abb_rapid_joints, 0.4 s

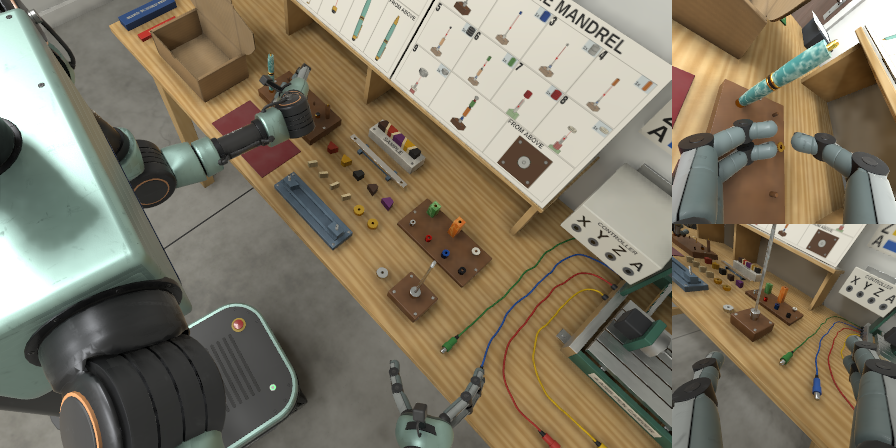R joints -41 58 102 -14 25 119, 408 -352 104, 75 55 -36, 66 -65 38, 126, tips 0 -75 146, 12 74 147, -12 74 147. L joints 7 -5 83 -62 -68 -143, 545 387 70, 39 78 -50, 74 6 67, 13, tips 0 16 129, 12 -14 131, -12 -14 131. Torso joints 841. Base. Camera 170 -336 927, 27 35 -90, 84 -54 4
T_ROB_R: MoveAbsJ [-41.1,58.1,102.0,-14.0,24.6,118.9], vmax, fine, tool0;
T_ROB_R: g_MoveTo 126.1;
T_ROB_R: Set_thumb [0.0,-74.9,145.6];
T_ROB_R: Set_index [11.5,73.6,146.7];
T_ROB_R: Set_middle [-11.5,73.6,146.7];
T_ROB_L: MoveAbsJ [6.7,-4.6,83.4,-62.0,-67.6,-142.7], vmax, fine, tool0;
T_ROB_L: g_MoveTo 12.6;
T_ROB_L: Set_thumb [0.0,15.5,129.4];
T_ROB_L: Set_index [11.5,-14.4,130.8];
T_ROB_L: Set_middle [-11.5,-13.9,130.7];
Set_torso [840.9];
Set_base [0.0,0.0,0.0];

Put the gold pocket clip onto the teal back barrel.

T_ROB_L: MoveAbsJ [15.3,-1.3,82.4,-44.7,-83.5,-123.7], vmax, fine, tool0;
T_ROB_L: Set_thumb [0.0,16.1,129.3];
T_ROB_L: Set_index [11.5,-14.3,130.7];
T_ROB_L: Set_middle [-11.5,-14.4,130.8];
Set_base [-0.2,0.2,0.0];
